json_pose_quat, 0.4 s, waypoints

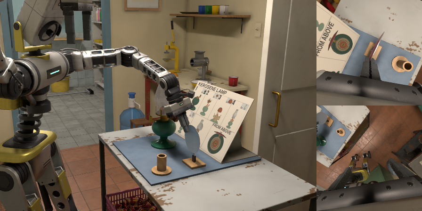R 316 -251 546, 0 0 -100, 0 -100 0, 110. L 609 132 153, 40 -13 -91, -65 -73 -18, 3. Base. Camera 671 -1155 618, -14 95 -27, 99 14 1
{"right": {"position": [0.316, -0.251, 0.546], "rotation": [0.000, -1.000, 0.001, 0.000], "gripper": 0.110}, "left": {"position": [0.609, 0.132, 0.153], "rotation": [0.015, -0.907, 0.365, -0.212], "gripper": 0.003}, "base": [0.000, 0.000, 0.000]}

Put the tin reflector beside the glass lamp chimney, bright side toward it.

{"right": {"position": [0.316, -0.251, 0.545]}, "left": {"position": [0.597, 0.132, 0.246], "rotation": [-0.018, -0.977, 0.154, -0.150], "gripper": 0.000}}
